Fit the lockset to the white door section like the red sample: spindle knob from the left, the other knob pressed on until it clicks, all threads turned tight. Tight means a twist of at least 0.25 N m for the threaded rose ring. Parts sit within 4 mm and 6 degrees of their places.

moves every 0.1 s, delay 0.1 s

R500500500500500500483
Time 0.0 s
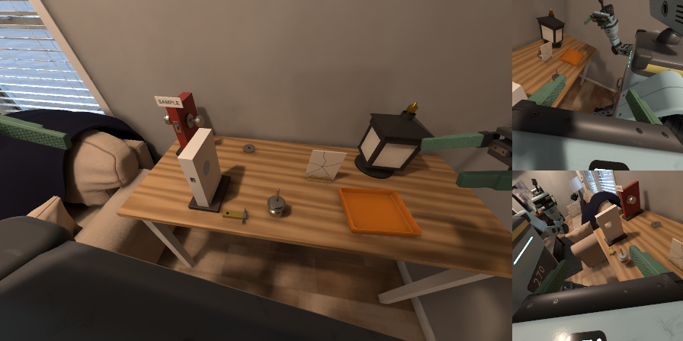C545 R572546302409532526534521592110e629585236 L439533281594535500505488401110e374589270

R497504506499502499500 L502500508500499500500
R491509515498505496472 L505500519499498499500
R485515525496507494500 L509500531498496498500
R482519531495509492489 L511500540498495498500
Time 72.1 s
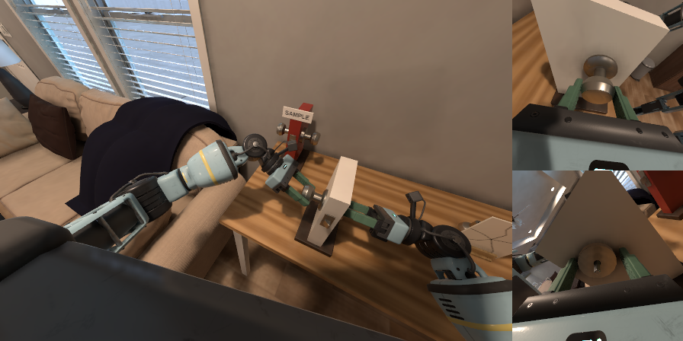C545 R558601317411500546538557573077e612612215 L540605325576548457453495412054e432587309

R500500500
hold
R500500500500500500460
R500500500500500500460
R500500500500500500460
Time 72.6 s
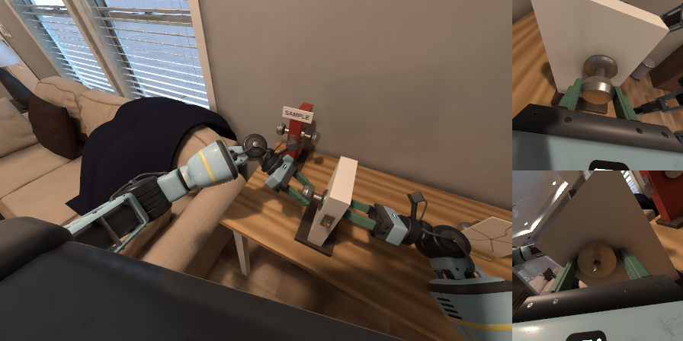C545 R558602317411500546540548578070e611612215 L540605325576548457453495412054e432587310

R501501500500500500460
R501501501500500500490
R501501501499500500490
R501501501488500506490e501499500
R501501501469501516500
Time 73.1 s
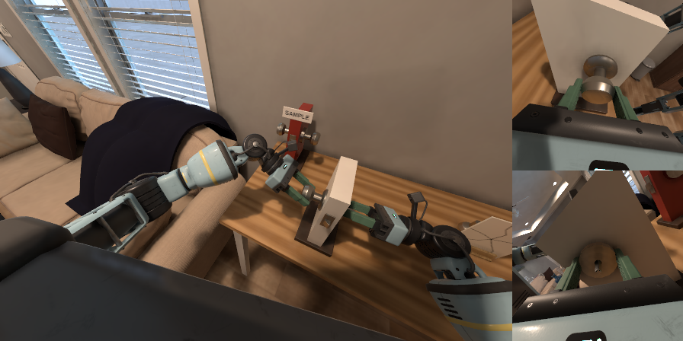C545 R558601317411500545540548578060e611612215 L540605325576548457454495412054e432587310

R501501501456501523500
R500501501451501526500
R500500500450501526500
R500499500450501526500
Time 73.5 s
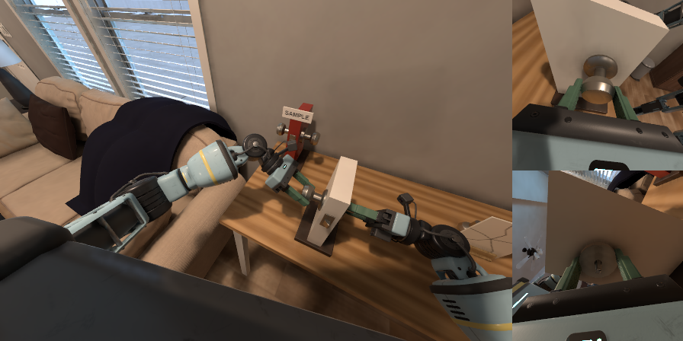C545 R557602317411500545519591537060e616609216 L540605325576548456453495412054e432587310

R500499500449501527500
R500498500449501527500
R500497500450501526500
R500497501451501526500
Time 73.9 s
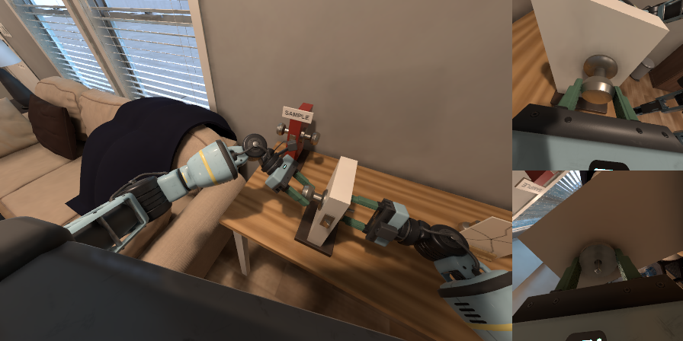C545 R557602317411500545481591464060e622602216 L540605325576548456453494412054e432587310

R500496501450500527500
R501495501450500527500
R501495502459501522500
R501495502476501513500
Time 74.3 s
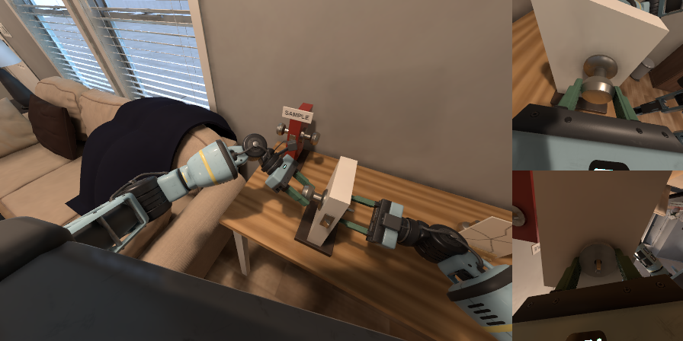C545 R557603316411500545459542419060e628594218 L540605325576548456453494412054e432587310

R501495503488501507500
hold
hold
R502497503497501503522 L502501499501501500523
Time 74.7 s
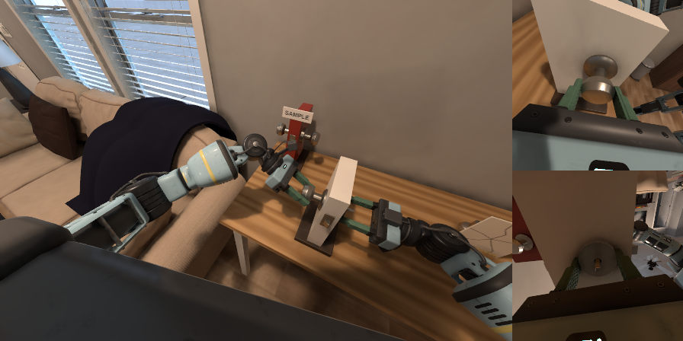C545 R557602316411501545455511411061e630592218 L540605325576548456453494412054e432587310

hold
hold
L499501501
R501501499 L498499501
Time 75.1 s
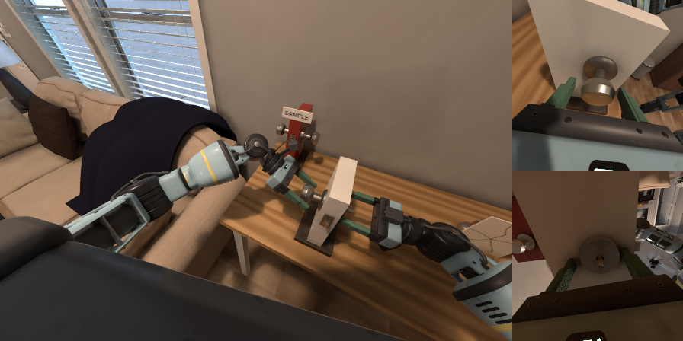C545 R558602317411500546454508411083e630592219 L541605324576548456453495412077e433587310

R508500495 L492495505
R517500491 L485490509500500500497
R523500487 L478485513
R526500486501499499500 L473483515500499500494
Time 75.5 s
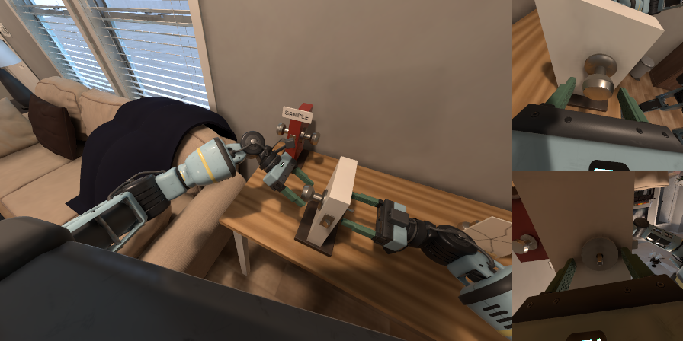C545 R561602315411500546454507411083e631590216 L537603326576548456453495412074e431586310

R525500488504499498500 L470479518500499501500
R521500491507500496500 L467477520500498503493
R513501496511500494500 L465474522501497504500
R507500500514499493500 L463472522502496505494
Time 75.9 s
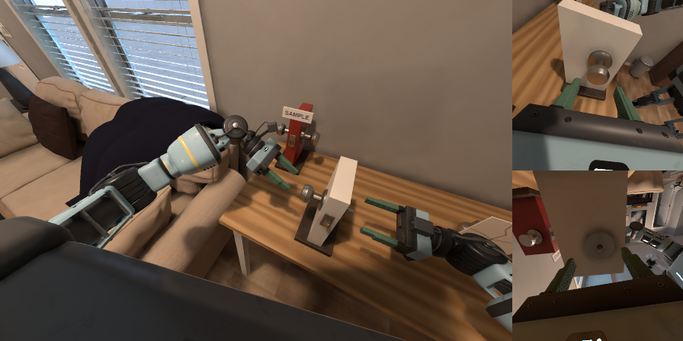C545 R572602310411501546455513412083e634587210 L525595334576550458455494411061e422581311

R504501502515499492500 L462471523502496505500
R503501503515499490500 L461471523501495505500
R502501504516499490500e495508502 L461471522501495506500
R502501504516499491500 L460470520502495506500
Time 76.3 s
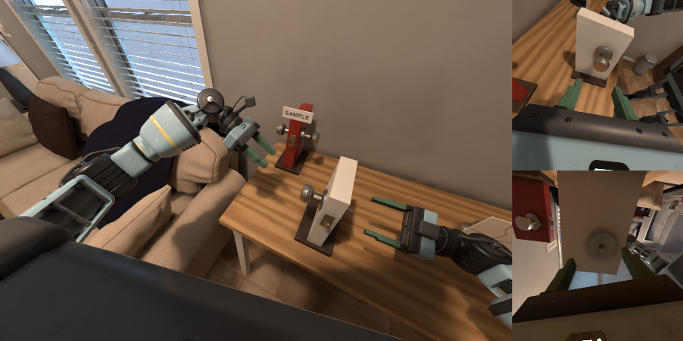C545 R574602311411502545459537417083e633588210 L508583343574556464461493408055e413572313

R502502504516500491500 L459471517502495506500
R502500504516500490500 L457472515502495506500
R501500504516499490500 L456471512501496506500
R502501504516499491500 L456471511501496505500
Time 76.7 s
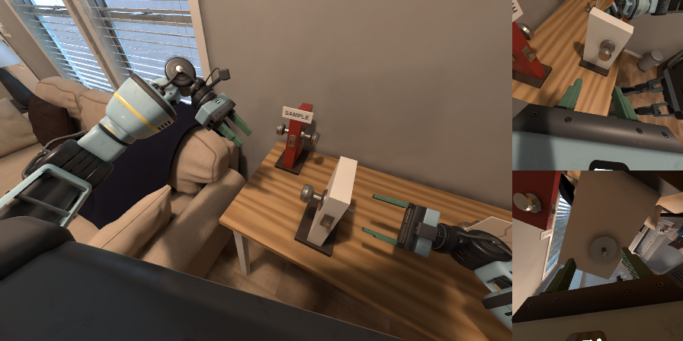C545 R575603312411503545466562429083e631591211 L490570351571564471469492405055e404563312

R502501504515499491500 L458473510502495505500
R502501504514500491500 L460474509502495505500
R502500503513500493500 L465477507501497505500
R502501502510499495500 L472483506501498504500
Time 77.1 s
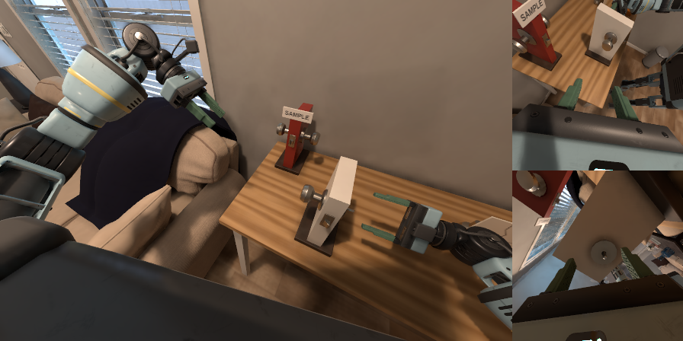C545 R576603314411505545477580445083e629594213 L472558355568570478476492403055e397554310

R501501502505499497500 L485491504
R500500501 L495497502500499501500
L500500500
hold
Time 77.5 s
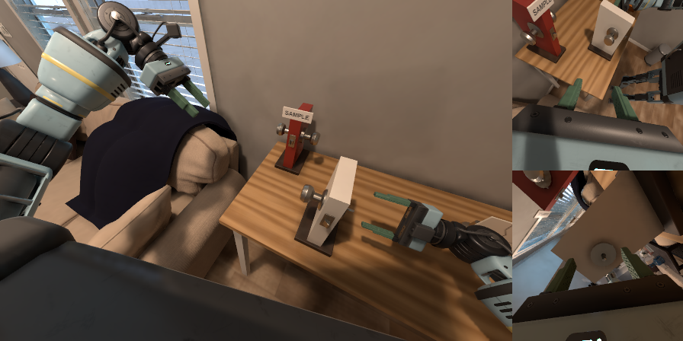C545 R576603315411505544481586453083e629595213 L464554357566572480479492403055e395551309

hold
hold
B500499498
B501498493
B502497484
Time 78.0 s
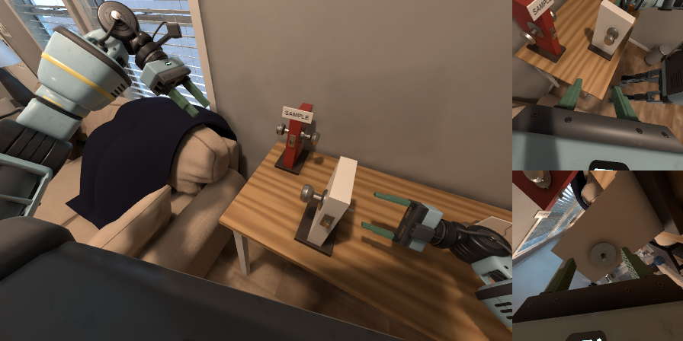C545 R576603315411505545481586452083e629595213 L465554357566572480479492403055e395551309

B503495475
B504493467
B505491460
B505490453
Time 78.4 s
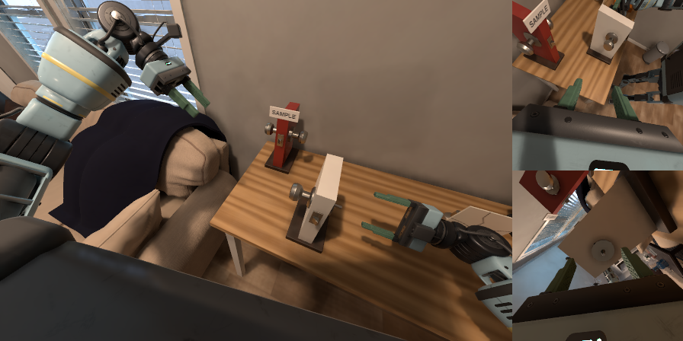C545 R576603315411505545481586452083e629595213 L465554357566572480479492403055e395551309

B506489446
B507487439
B508486433
B508485428
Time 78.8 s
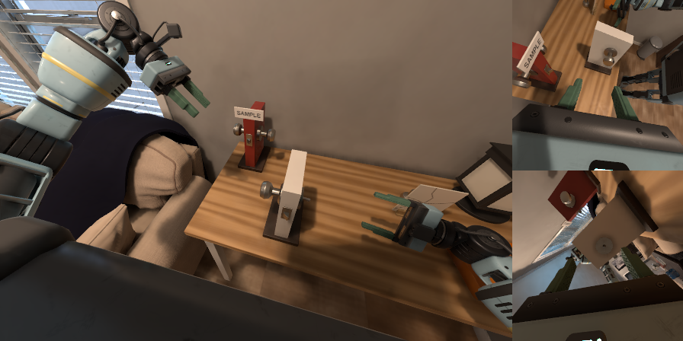C545 R576603315411505545481586452083e629595213 L465554357566572479479492403055e396551309

B508484424
B509483421
B509482419
B509482417
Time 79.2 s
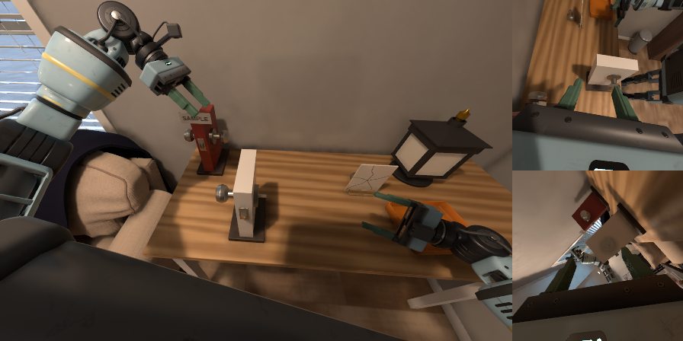C545 R576603315411505545481586452083e629595213 L465554357566572479479492403055e395551309

B509482416
B509482416
B509482417
B509483419
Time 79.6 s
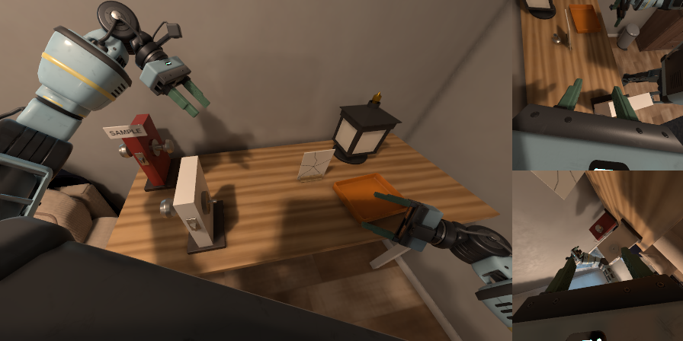C545 R576603315411505545481586452083e629595213 L465554357566572479479492403055e395551309

B509484421
B508484425
B508485429
B507486435
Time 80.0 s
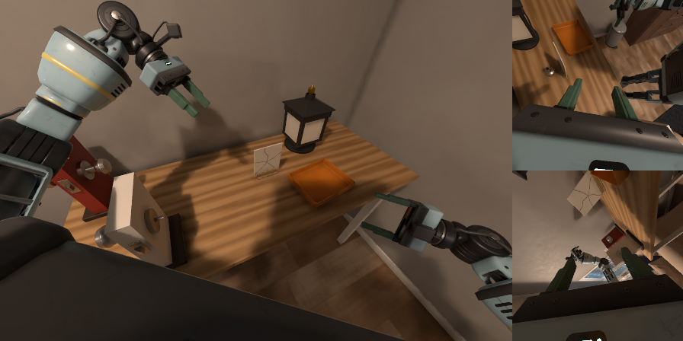C545 R576603315411505545481586452083e629595213 L465554357566572479479492403055e395551309

B507487441
B506489447
B506490453
B505492460
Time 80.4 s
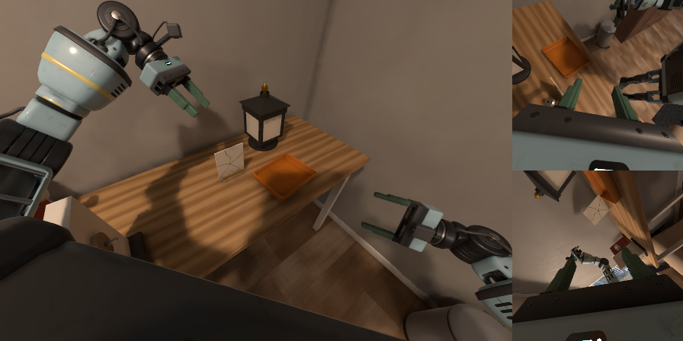C545 R576603315411505545481586452083e628595213 L465554357566572479479492403055e395551309

B504494469
B503495477
B502497485
hold
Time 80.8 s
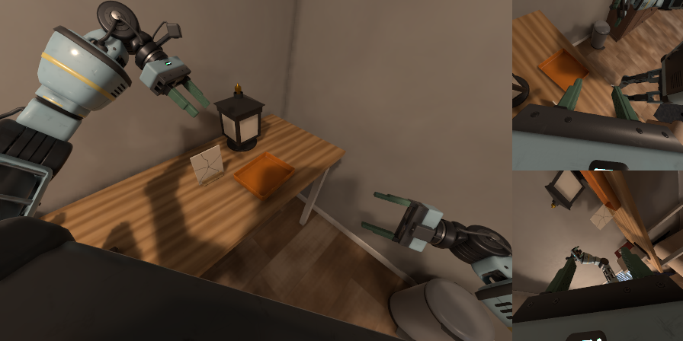C545 R576603315411505545481586452083e628595213 L465554357566572479479492403055e395551309

hold
hold
hold
hold
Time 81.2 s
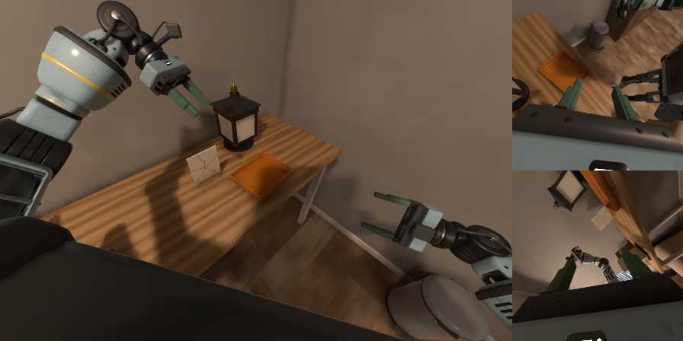C545 R576603315411505545481586452083e629595213 L465554357566572480479492403055e395551309

L494510507501499502500
L485521514503498504500
L478530519504496506500
L475534523505496507500
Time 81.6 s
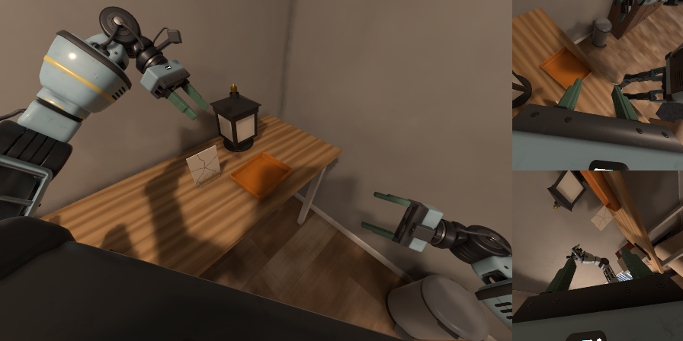C545 R576603315411505545481586452083e628595213 L462558360564575482480493402055e394552308

L474538526506496508500
L473539527507495508500
L471540527507495508500
L471540527506495508500
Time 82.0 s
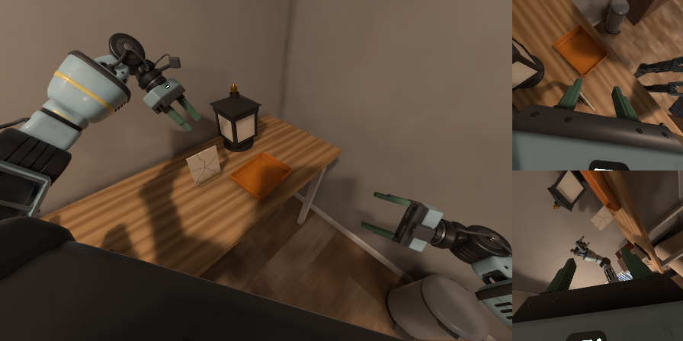C545 R576603315411505545481586452083e628595213 L451574370556582492487500401055e392554307

L472540526506495508500
L473540525506495508500
L476542523504493508500
L481544519501492506500
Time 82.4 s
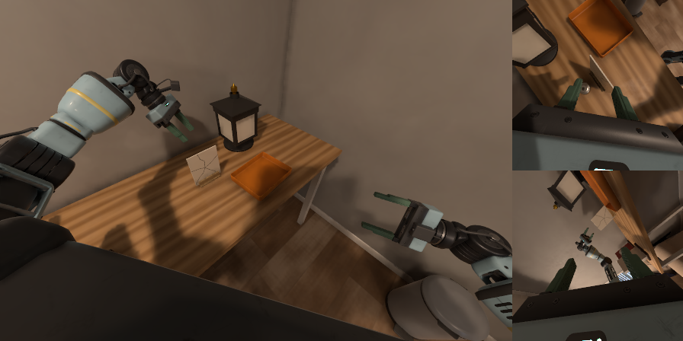C545 R576603315411505545481586452083e629595213 L438591381547588503494507400055e392558306

L487546514498492504500
L492546509496491502500
L496540505495491501500
L498532503495492501500
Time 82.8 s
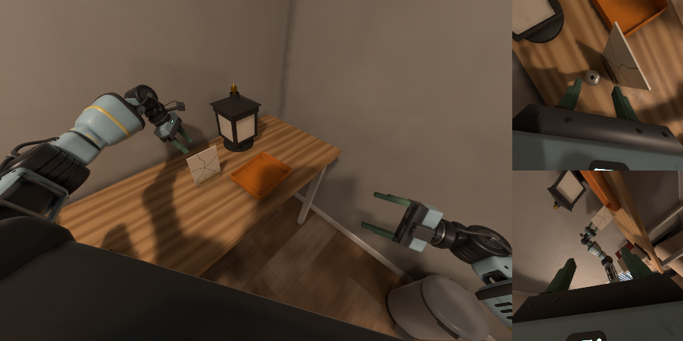C545 R576603315411505545481586452083e629595213 L432610387541591506505504400055e396563308

L499518502
L500506501
hold
hold
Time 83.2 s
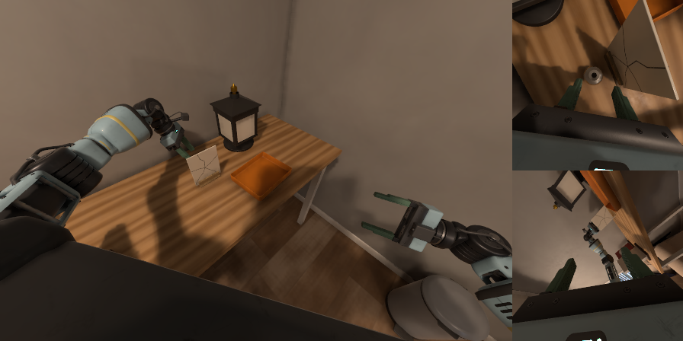C545 R576603315411505545481586452083e629595213 L431619388539592505512500401055e400566309

hold
hold
L502509502
L505518504
L508525505
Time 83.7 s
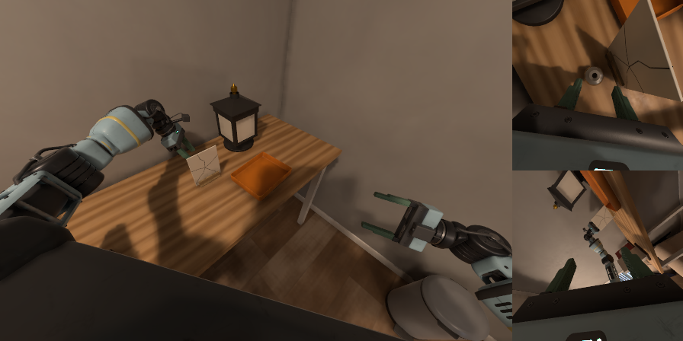C545 R576603315411505545481586452083e629595213 L432621388539592505512500401055e400566309

L509526505
L509526504
L509522503
L507516501
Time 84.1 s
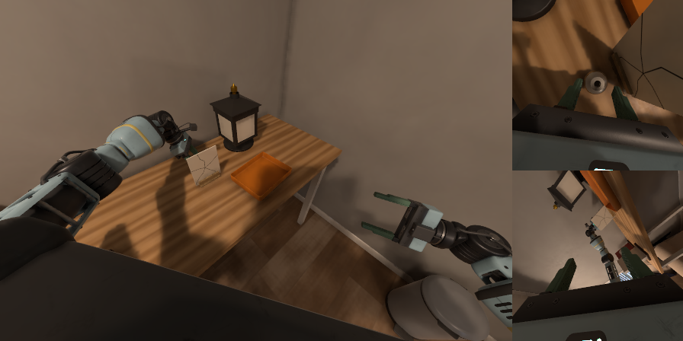C545 R576603315411505545481586452083e629595213 L435631390539592505512500401055e408570311

L504511501
L502506500
hold
hold
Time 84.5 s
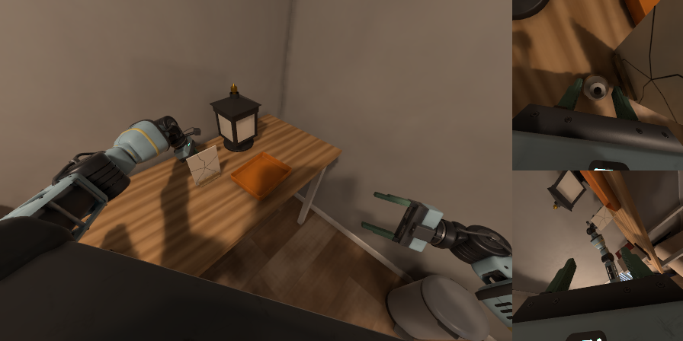C545 R576603315411505545481586452083e629595213 L437636390539592505512500401055e411572312

L499500500500500500460
L500500500500500500460
L500500501500500500460
L500500501500500500462
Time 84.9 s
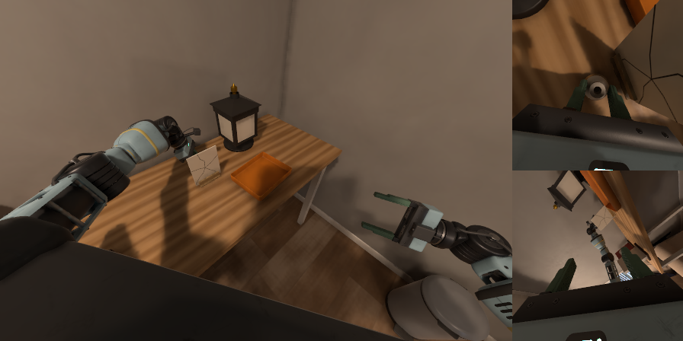C545 R576603315411505545481586452083e629595213 L437636390539592505512500401031e411572312

hold
hold
L500499500
L500492499
L500481500
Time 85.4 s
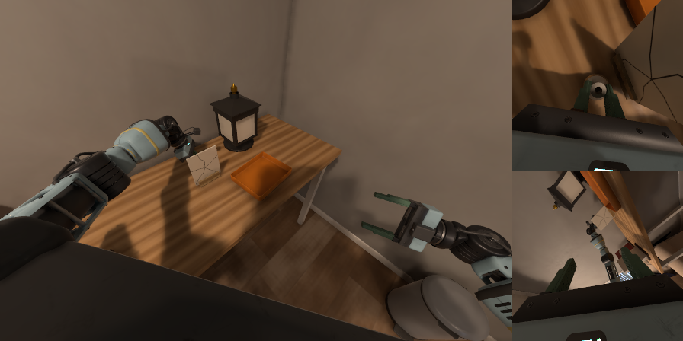C545 R576603315411505545481586452083e629595213 L437636391539592505512500401024e411571312

L500471500
L500465500
L500463500
L500462500
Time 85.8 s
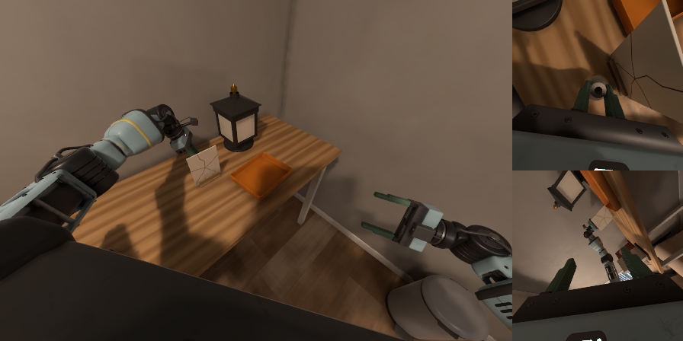C545 R576603315411505545481586452083e629595213 L437623391539592505512500401024e407568312

L501462499
L500461499
L500461500
L500461500
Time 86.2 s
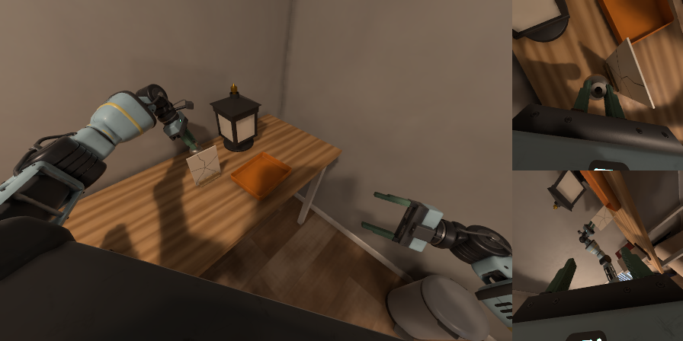C545 R576603315411505545481586452083e629595213 L437607391539592505512500401024e403561312

L501462500
L501463499
R499498502502500499500 L506466498498498499500
R497496504505500498500 L512470497496496499500
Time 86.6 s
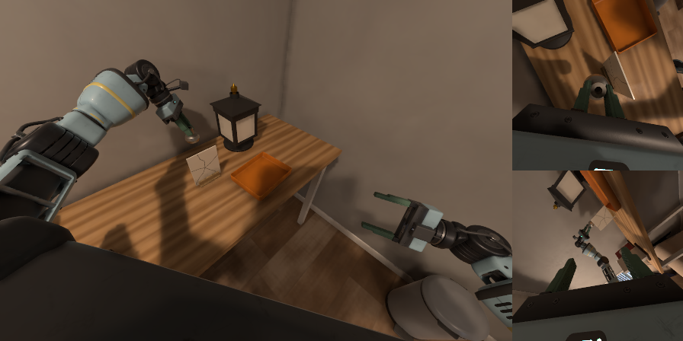C545 R576603315411505545481586453083e629595213 L437591390539592505512500401024e403554313

R494494507508499496500 L521477495494493499500
R492492510511499495500 L530483492492490498500
R490489512514499493500 L538488490490488498500
R489487514516499492497 L543491489489487498500
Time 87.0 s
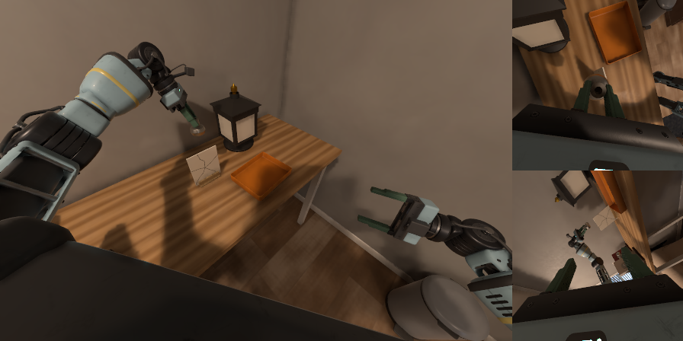C545 R573600318410504544487593465083e627596216 L448582388541591501524490404024e406550314

R489487515516499492500 L546493488488486498500
R489487515516499492500 L546494488488485497500
R489486515517499492500 L546493488488485497500
R488487514517499492500 L545493488488486497500
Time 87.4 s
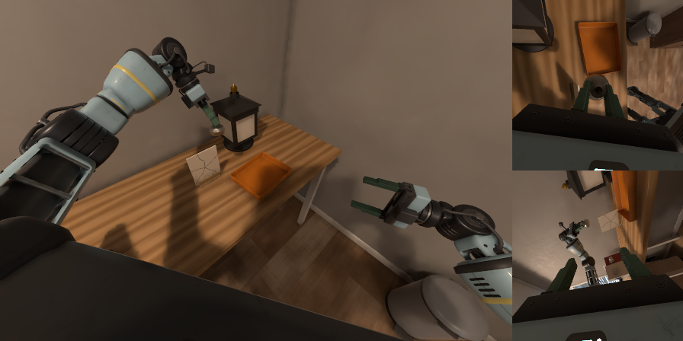C545 R568594324410504544499599488080e625598223 L467579383545589494543473414024e414550317

R488487514517499492500 L546493488488486497500
R489486515517499492500 L546493489488485498500
R489487515516499492500 L544493489488486498500
R489488513515499492500 L542493489489487497500
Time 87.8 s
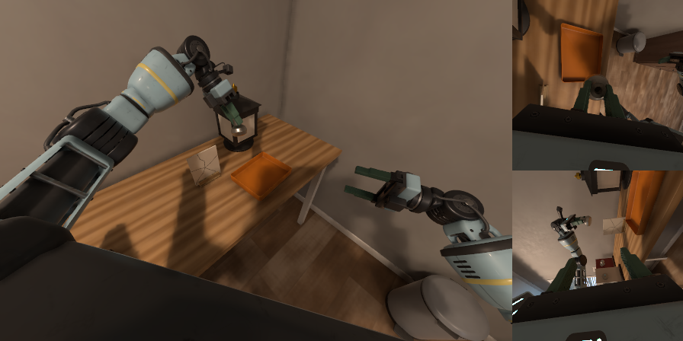C545 R563589331410503543510598514080e621599230 L487576378550586488559457431024e423550319

R491490511513499494500 L536494491490488497500
R493492509510499495500 L528495493492491498500
R496496505505500497500 L515497496496495499500
R499498502 L505499499
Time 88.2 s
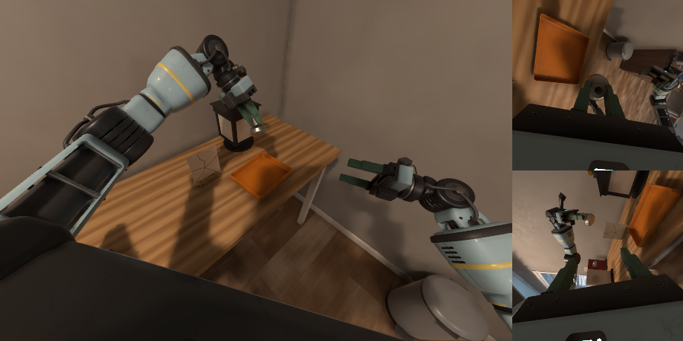C545 R559585335409504542518593531080e618600237 L501574375554583485567447447024e431550320

hold
L499500500500500500500
B499500501
B496503508
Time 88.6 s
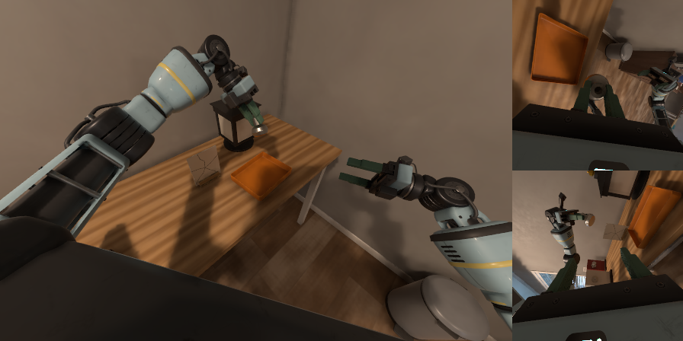C545 R559585335410504543519593531080e618600237 L501574375554583486567447448024e431550320

B489507520
B481511535
B473514549
B467517560
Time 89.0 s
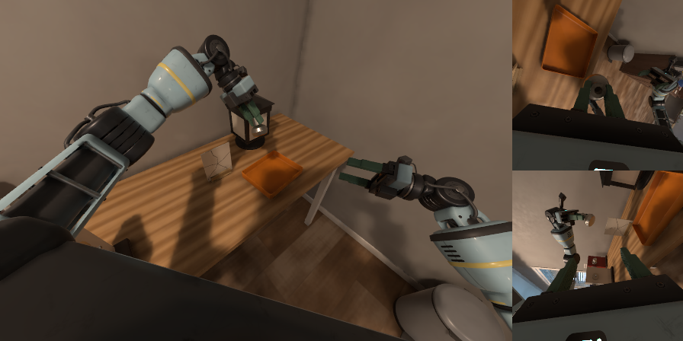C545 R559585335410504542518593531080e618599236 L501574375554583485567447448024e431550320

R499499498 B463520568
B461521572
B460521574
B461520572
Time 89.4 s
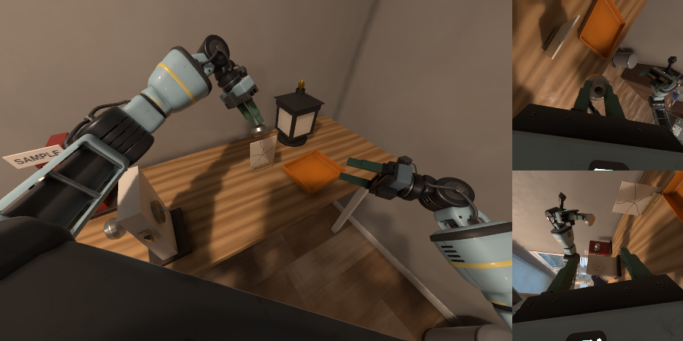C545 R559585335410504542519593531080e621600235 L501574375554583486567447448024e436550324

B463519567
L502499499 B467517560
B473514550
B481511536
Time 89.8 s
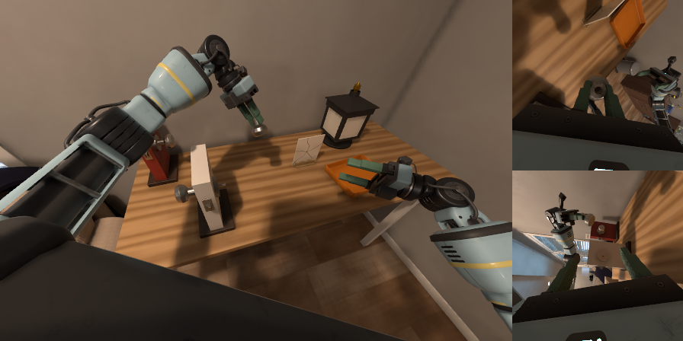C545 R559584335410504543519593531080e620600236 L501574375555583486567447448024e435550323

B489507521
hold
hold
hold
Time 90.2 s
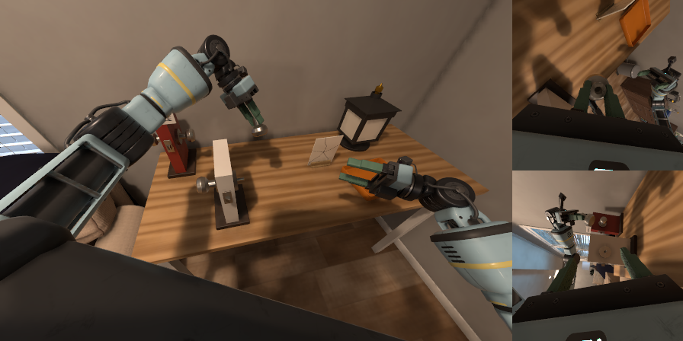C545 R559585335410504543519593531080e619600237 L501574375555583486567447448024e431550321

hold
hold
hold
hold
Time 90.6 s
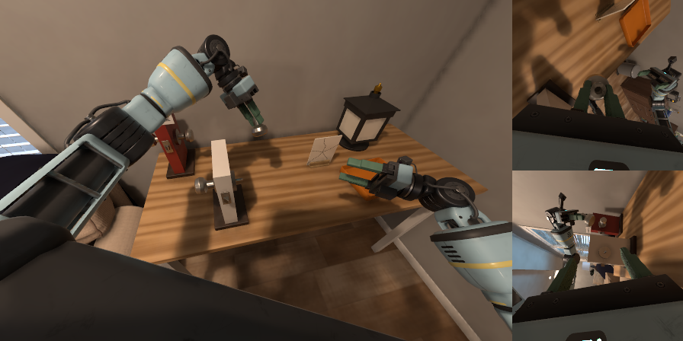C545 R559585335410504543519593531080e619600237 L501574375554583486567447448024e432550321

hold
R495493507504500499500 L504498498497497499500
R489486515509499498500 L507496496494493499500
R485481521513499496500 L511495495492490498500
